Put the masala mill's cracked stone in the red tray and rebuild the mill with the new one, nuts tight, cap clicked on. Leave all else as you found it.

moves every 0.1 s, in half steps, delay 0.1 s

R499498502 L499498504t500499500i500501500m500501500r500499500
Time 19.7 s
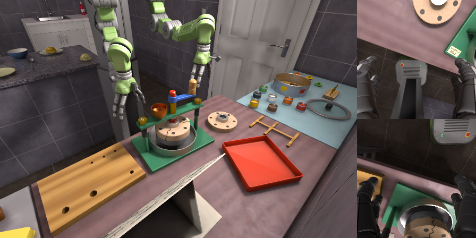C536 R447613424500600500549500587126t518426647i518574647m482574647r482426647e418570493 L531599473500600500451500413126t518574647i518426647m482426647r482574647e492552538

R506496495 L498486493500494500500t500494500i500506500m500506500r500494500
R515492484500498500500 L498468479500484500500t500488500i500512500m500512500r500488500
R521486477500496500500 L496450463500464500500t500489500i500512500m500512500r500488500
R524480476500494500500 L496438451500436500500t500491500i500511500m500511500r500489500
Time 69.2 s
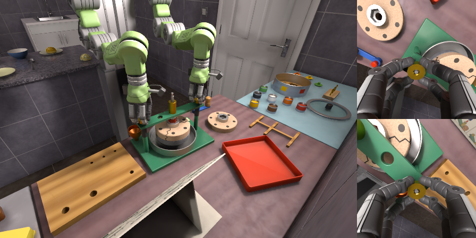C536 R469600387500600500507500400007t519489646i518512645m482511645r482490645e425553449 L523600424500600500478500402008t518512646i518488645m482488646r482511646e495549495

R498496504500390500500 L498496504500390498500
R500496502500388500500 L498496504500390500500i500510496r500489495
R500496504500388500500 L500498504500390500500
R498496504500390500500 L500498504500388500500
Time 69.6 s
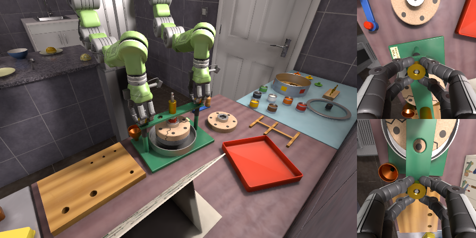C536 R469600387499600500578500438007t519490646i518512645m482511645r482490645e425556449 L523600424500600500556500417007t519512646i518489645m482488646r482510646e496553494

R500496504500390500500 L498496504500388500500
R500496504500390500500 L498496504500390500500
R500496504500390500500 L498498504500390500500
R498496504500390500500e502500496 L498498504500390500500e504504494
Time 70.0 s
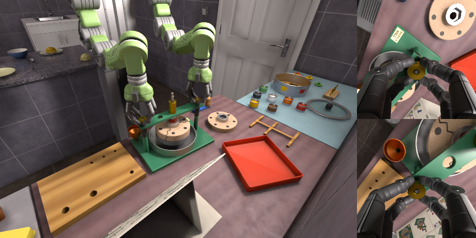C536 R469600387500600500599500515007t519489646i518512645m482511645r482490645e426559448 L523600424500600501599500486007t519512646i518489645m482488646r482510645e496557494

R498496504500390500500 L498498504500390500500
R498498504500390500500e502494498 L498498504500390500500
R498498504500390500500 L498498504500390500500
R498498504500388500500e502494498 L498498504500390500500
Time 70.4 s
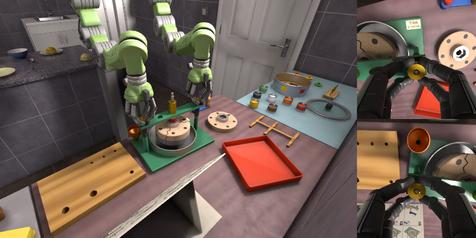C536 R469600387500600500565500576007t519490646i518512645m482511645r482490645e426559448 L523600424500600501584500554007t519512646i518489645m482488646r482510645e496558493

R498498504500388500500 L498498504500388500500
R498496504500390500500e504500496 L498496504500388500500e504504496
R498498504500390500500 L498498504500390500500i500509496
R498498504500390500500e502498496 L498498504500390500500
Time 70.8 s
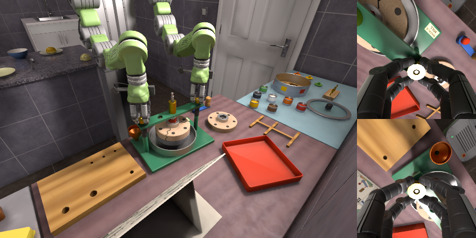C536 R469600387500600500478500598007t519489646i518512645m482511645r482490645e426559448 L523600424499600500506500600007t519512646i518489645m482488646r482510645e496561492

R498498504500388500500 L498498504500390500500
R498498504500388500500e502500496 L498498502500390500500e504504496
R498498504500390500500 L498498502500390500500
R498498504500396500500 L498498504500398500500
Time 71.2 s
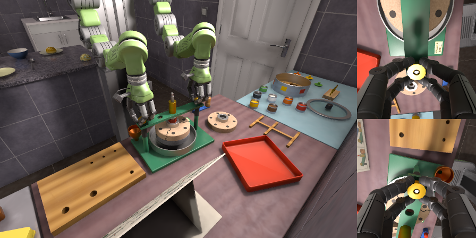C536 R469600387500600500413500550007t519489646i518512645m482510645r482490645e426560447 L523600424499600500431499572007t519512645i518489645m482488646r482510645e497562492

R498498502500434500500 L498498504500436500500
L498498502500476498500
Rt500506498i500492497m500492497r500508497 Lt500495498i500507497m500508496r500492496
R498498502500500500500t500504498i500494498m500494497r500506497 L498498502498500500500t500496498i500506497m500507497r500493497
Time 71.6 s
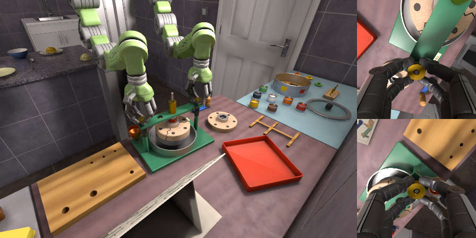C536 R469600387500600500403500523007t519489646i518512645m482510645r482490645e426561447 L523600424500600500413500550007t519512645i518489645m482488646r482510645e497563492

Rt500505498i500493497m500493497r500507497 Lt500495498i500507497m500508496r500491496
Rt499504498i500494498m500494498r500506497 Lt500494498i500509497m500510496r500490496
L498498502500502500500
R498498502500506500500t499501499i500497499m500498499r500502499 L498498502500506500500t500497499i500505498m500506498r500494498
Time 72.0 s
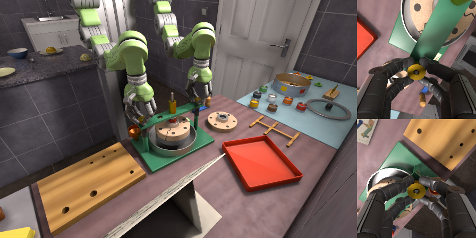C536 R469600387500600500403500523007t519489646i518512645m482511646r482489645e426561447 L523600424500600500413500550007t519512646i518489645m482488645r482511645e497563492

R498498502500512500500t499495500i500504500m500505500r500495500 L498498502500512500500t500504500i500497500m500497500r500503500
R498498504500514500500t500492501i500508501m500509501r500491501 L498498502500514500500t500508501i500491501m500492501r500509501
R498498502500520500500t500492501i500509501m500509501r500490501 L498498502500522500500t499508501i500491501m500491501r500510501
R500498502500554500500t500493501m500507501r500491501 L498498504500556500500i500492501m500491501r500510501
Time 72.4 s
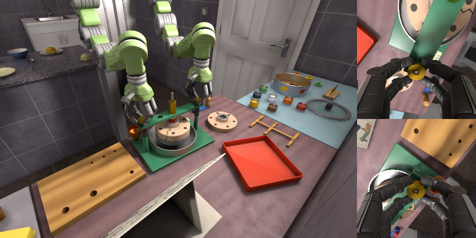C536 R468600387500600500406500534020t519482646i518518646m482518646r482482646e426560447 L523600424500600500419500559021t519519646i518482646m482482646r482517646e497563492

R500498502500590500500t500497501i500503501r500496501 L500498504500592500500i500497501m500496501r500504501
R500498504498608500500t500499500m500501500r500499500 L500498504500608500500m500499500
R500498504498612500500t500501500r500501500 L500498504500610500500m500501500r500499500
R500498504500612500500 L500496504500610500500
